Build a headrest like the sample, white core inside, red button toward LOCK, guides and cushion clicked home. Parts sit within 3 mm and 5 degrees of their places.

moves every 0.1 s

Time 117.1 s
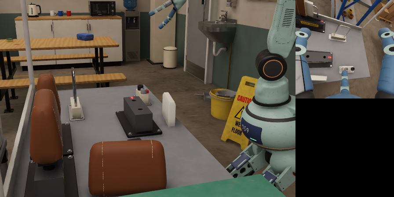C519 R505523606413550504506502600142t500418647i571541647m429541647e644484588

hold
B500499500
B501496500
B503492500
B505488500
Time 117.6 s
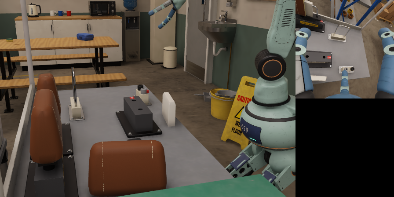C519 R505523607413550504506502600142t500418647i571541647m429541647e643484590

B506484500
B506480500
B508476500
B509473500
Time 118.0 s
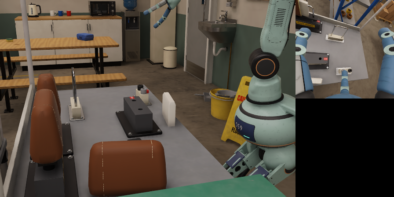C519 R499523614413550504506502600142t500418647i571541647m429541647e637484596

B510471500
B511469500
B512466500
B512464500
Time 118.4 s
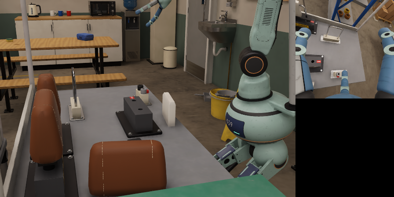C519 R491523623413550504506502600142t500418647i571541647m429541647e628484607

B512464500
B513462500
B513462499
B513461499
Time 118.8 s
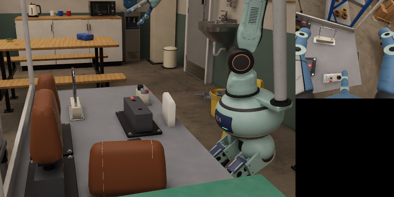C519 R478523638413550504506502600142t500418647i571541647m429541647e617484620

B513462500
B513464500
B512465500
B511466500
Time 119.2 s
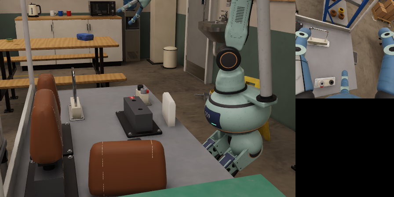C519 R467523651414550505506502600142t500418647i571541647m429541647e606484633

B511467500
B510470500
B509473500
B508476500
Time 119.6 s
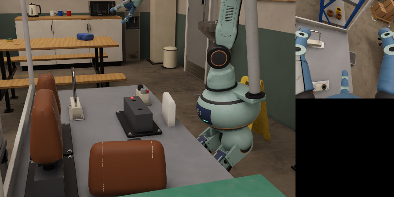C519 R458523662414550504506502600142t500418647i571541647m429541647e597484644

B507480500
B506483500
B505487500
B503491500
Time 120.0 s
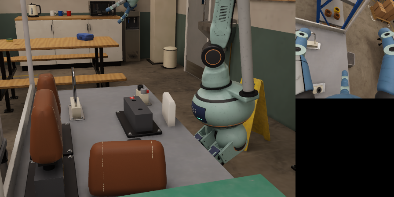C519 R453523668414550504506502600142t500418647i571541647m429541647e592484650

B502495500
hold
hold
hold
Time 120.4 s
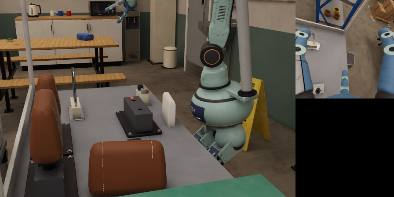C519 R452523669413550504506502600142t500418647i571541647m429541647e591484651

hold
hold
hold
R499508499501499499500t500503500i497498500m503498500
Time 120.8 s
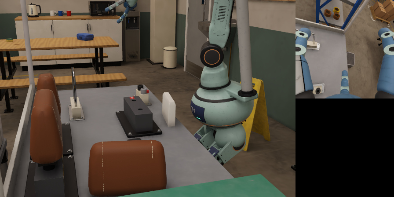C519 R452523669413550504506502600142t500418647i571541647m429541647e591484651

R498517497503498497500t500512500i490494500m510494500
R498527496505497494500i490494500m510494500
R498535496506496492500t500510499i491495499m509495499
R500539497507495491500t500506500i491495500m509495500
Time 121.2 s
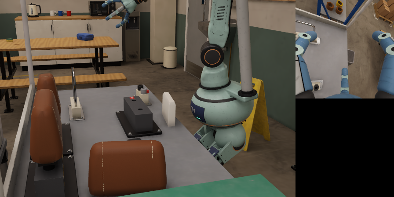C519 R452534668417556504502495600122t500431647i560534647m440534647e587484653

R501540498508493490500t500505500i490495500m510495500
R503541499508493489500t500505500i490494500m510494500
R505541500508493489500t500507500i490494500m510494500
R507542502508491488500t500508500i490494500m510494500
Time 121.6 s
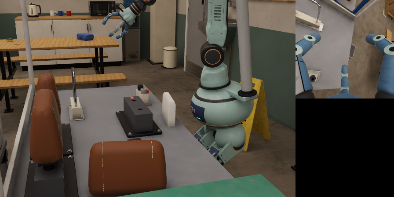C519 R453552667427568504490484598099t500438647i548528647m452528647e581484654

R509543503508490487500t500508500i490494500m510494500
R511542504508490486500t500508500i490494500m510494500
R513542505509489486500t500509500i490494500m510494500
R515542506508488486500t500509500i495498500m505497500
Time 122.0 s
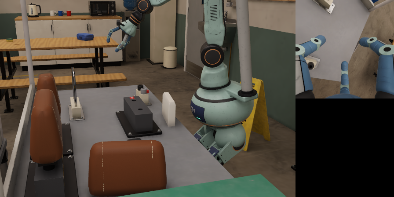C519 R458571669441581503471475592073t500449647i536521647m464521647e572484655

R517542507507487485500t500511500i495497500m505497500
R520541508507487485500t500512500
R521540507506486485500t500504499i494496498m506496498
R523539507506485484500t500514496i479488492m521488492
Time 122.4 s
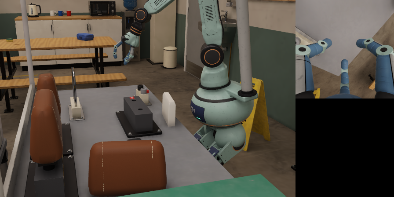C519 R467589672459591502447475581057t500461647i531518647m469517647e563485656

R525538507505484484500t500505499i495497499m505497499
R526536507504484484500t500514497i488493496m512494496
R527535506503484484500t500496502i511507504m489507504
R527532505502485484500t500495502
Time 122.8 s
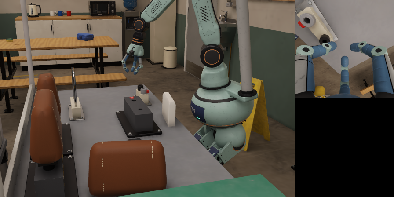C519 R479605675482598500425486564033t500472644i520511643m480512643e554487658

R525527503501486485500
R521521502501488488500
R514514501501492492500i502501500
R507507501500496496500
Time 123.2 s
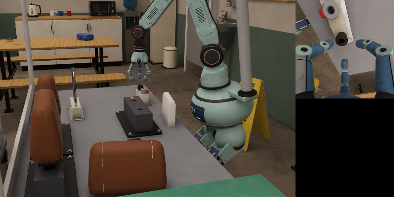C519 R488614676499600500413499550054t500465647i530518647m470518647e547490660

hold
hold
R500500500500500500500
R500501499t500504500i497498500m503498500
R501504497t500506499i493496498m507496498
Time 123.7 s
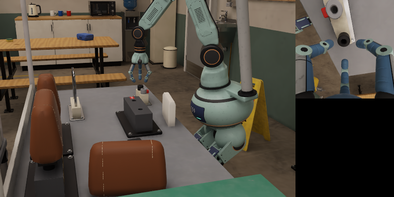C519 R489615676500600500413500549053t500466647i530518647m470517647e546490660

R501508495t500503500i497498500m503498500
R501514495t500507498i491495497m509495497
R501518496t500499501i501500501m498501501
R501517498t500498501i502501501
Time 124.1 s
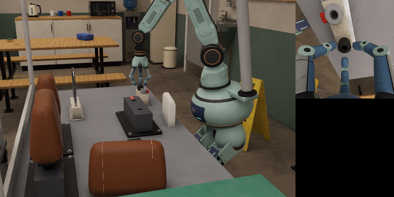C519 R489621674500600500413500549038t500472646i523514645m477513645e542492660

R501512499
R500507500
hold
hold
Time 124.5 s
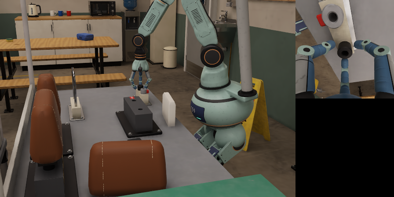C519 R489624674500600500413500549047t500469647i527516646m473516647e540493660

Rt500506500i495497500m505497500
Rt500513500i490494500m511494500
Rt500513500i490494500m511494500
Ri492495500m508495500
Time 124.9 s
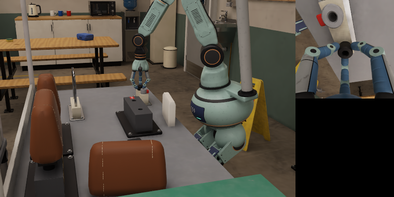C519 R489624674500600500413500549029t500479648i520511647m480512648e540493660

Rt500505497i492496496m508495496
Rt500513492i483490489m518489489
Rt500521488i474485482m526485482
Ri475486484
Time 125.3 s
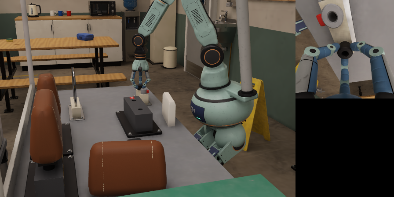C519 R489624674500600500413500549026t500480646i518510646m482511646e540493660

R500498500m525486484
R500492500t500520490
R500483500
R500472500
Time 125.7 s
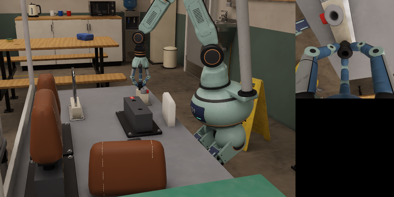C519 R489619674500600500413500549025t500480646i518510646m482511646e543492660

R500464499
R501463491
R500466480
R500471466
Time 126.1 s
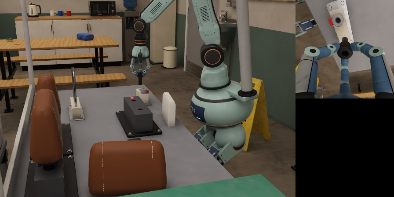C519 R490604668500600500413500549025t500480646i518510646m482511646e555487657

R501476453
R501481447500500500500
R501486446
R501489444
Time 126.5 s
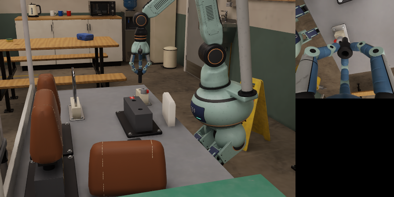C519 R490596645500600501413499549025t500480646i518510646m482511646e561486655

R501491443
R501494442
R502496442
R502497441
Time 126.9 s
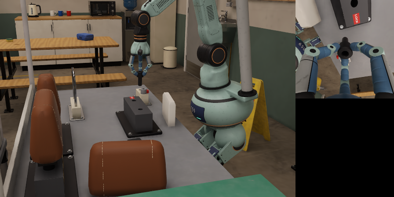C519 R491593621500600501413499549025t500480646i518510646m482511646e559486653

R501498442
R501500442
R501501441
R502503442
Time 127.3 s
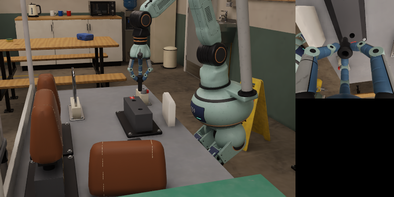C519 R492592596500600501413500549025t500480646i518510646m482511646e552490646

R502506443
R502509447498500500500
R501511454
R500513468
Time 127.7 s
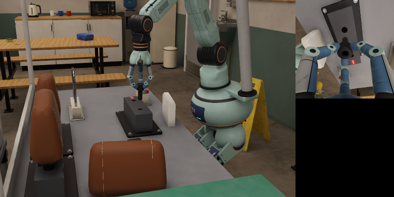C519 R493596575500600500413500549025t500480646i518510646m482511646e545495634

R500514482
R500509492
R500503498
hold
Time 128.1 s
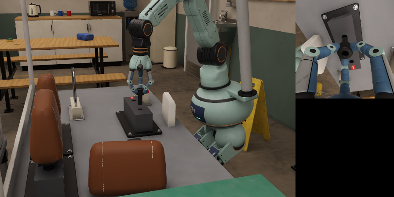C519 R493599572500600500413500549025t500480646i518510646m482511646e543498631

hold
R501506501501500500500
R501511501
R501512501
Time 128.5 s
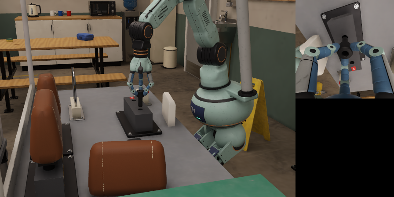C519 R493601572500600501413500549025t500480646i518510646m482511646e542498630

R500511501501500500500
R500509500
R500508499
hold
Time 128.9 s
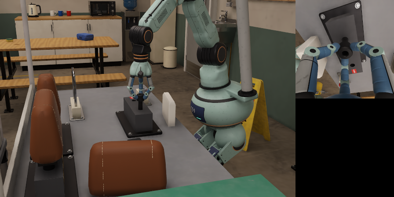C519 R493605573500600502413499549025t500480646i518510646m482511646e541499628

hold
hold
R500508500
R500516500m524485484
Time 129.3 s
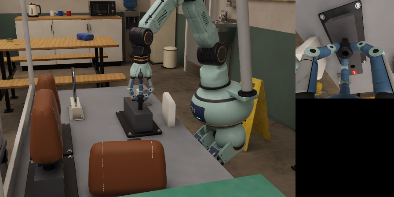C519 R493608573500600502413499549025t500480646i518510646m482511646e541500628

R500521500
R500522500
R500518500
R500513500
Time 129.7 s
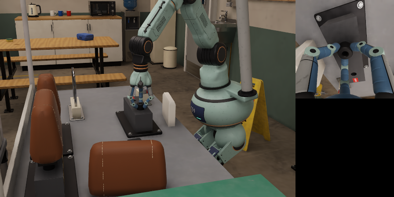C519 R493615573500600502413499549025t500480646i518511645m481510646e538503625

R501510500
R501513500i477486486
R500513500
hold
hold
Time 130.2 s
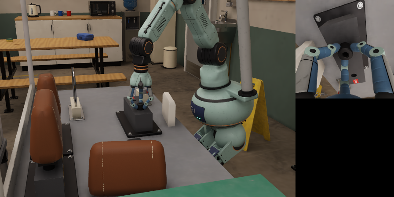C519 R493616573500600501413499549025t500481645i518511645m481511645e538503625

R501508500
R501504500
R500500500
R500497500
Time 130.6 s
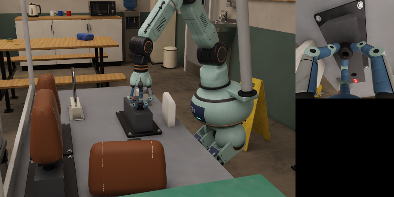C519 R493616573500600501413499549025t500481645i518511645m481511645e538503625

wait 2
R500497500t500515493i481489490m520489490
R500496500t500505498i493496497m507496497
R500490500t500499500i501500500m499500500
R500482501
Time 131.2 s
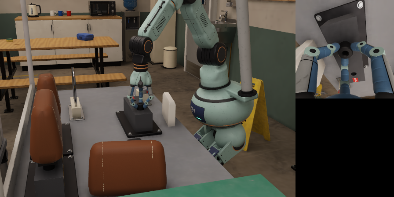C519 R493614573500600502413499549028t500479646i519512646m480512646e538502626

R501478506499500501500t500498499i501501499m498501499
R501481514497500503500t500495500i503502500m497502500
R501484528493499508500t500490501i508504501m493504501
R502488542489499513500t500491501i507504501m494504501
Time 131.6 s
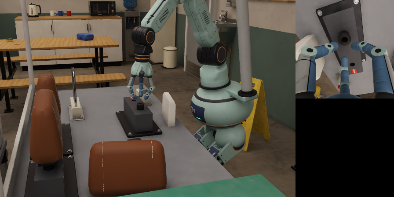C519 R493606579494600496413497548037t500474646i522513646m477513646e545495634

R503493551485499519500
R504497556485499523500i503501500
R504499559490499520500t500499500i502501500
R504502560496500515500
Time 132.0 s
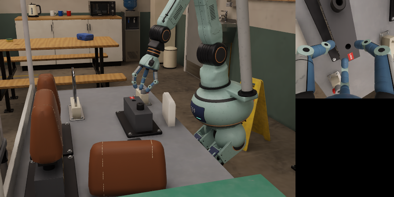C519 R493604602466591476415481549048t500468647i528516646m473516647e562486654

R502504561503501509500m499500500
R500505561508501503500
R498507562512501493500
R498509561514500483500
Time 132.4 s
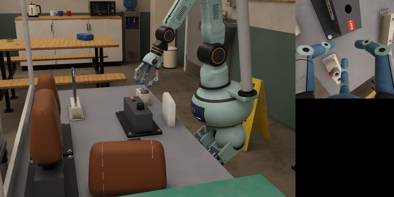C519 R494606628461591484417473548049t500468647i528516646m472516647e571484658

R497511558513500476500
R497514554511500474500
R498517547508500479500
R499519537505500486500
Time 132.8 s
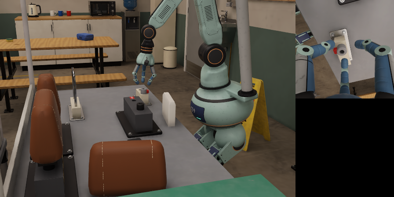C519 R494612651493600498411495545049t500468647i528516646m472516647e558487655

R500522522502500492500
R500524509501500497500
R500522502
R500518500
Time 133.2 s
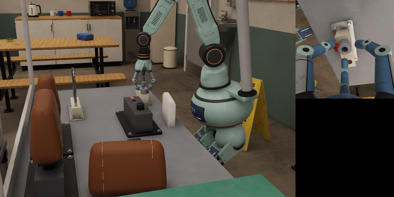C519 R494622657500600500411500545049t500468647i528516646m472516647e547490655

R500510500
R500503500
hold
hold
R500500500500502500500
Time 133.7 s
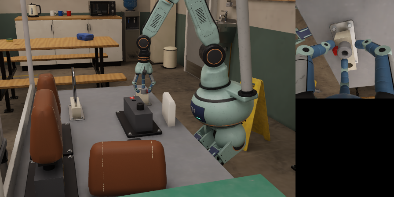C519 R494624657500600500411500545049t500468647i528516646m472516647e544491655

R500500500500505500500
R500500500500509500500
R500500500500512500500
R500500501500513500500
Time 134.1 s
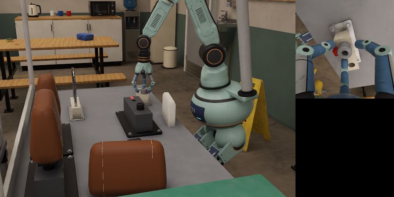C519 R494624657500600500417500555049t500468647i528516646m472516647e544491655

R500500501500513500500
R500500501500510500500
R500500500500507500500t500506500i495497500m505497500
Rt500512500i490494500m511494500
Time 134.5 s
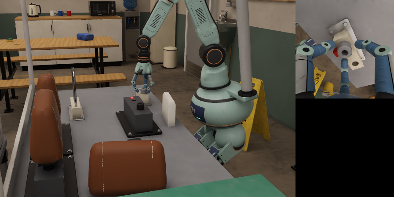C519 R494624657500600500426500567047t500469647i527516646m473515647e544491655

Rt500512500i490494500m511494500
Rt500511500i490494500m511494500
Rt500504498i495497498m505497497
Rt500511494i485491492m515491491
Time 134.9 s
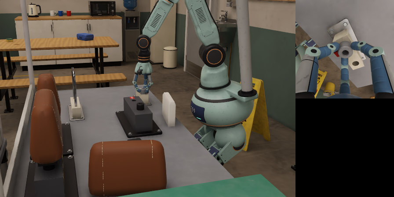C519 R494624657500600500427500568029t500479648i520512648m480511648e544491655

Rt500519489i476486484m524486483
Rt500520489i475486483m526486483
R500499500i475486484m525487484
R500492500
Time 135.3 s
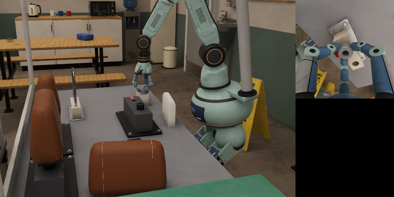C519 R494624657500600500427500568026t500480646i519511646m481510646e544491655

R500483500i476486485
R500472501
R500462499500499500500
R499459492500492500500
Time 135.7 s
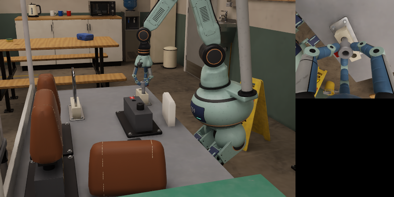C519 R494613657500600500426500567026t500480645i519511646m481510646e554488656

R497462483500483500500
R494471473500475499500
R493479466500471499500t500518491m526488485
R493485463500470500500
